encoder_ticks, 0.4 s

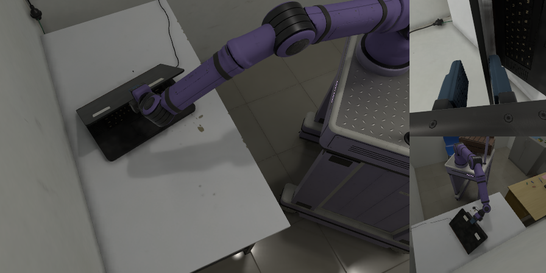R joints -46 71 -10 56 -61 55 25, 970 385 194, 72 -45 -53, -45 28 -85, 30. Camera 507 913 1138, 18 -43 -88, -93 -37 -1
1523,2859,1936,2688,1349,2675,2331,30

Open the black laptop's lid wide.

1593,2794,1941,2726,1273,2529,2249,30
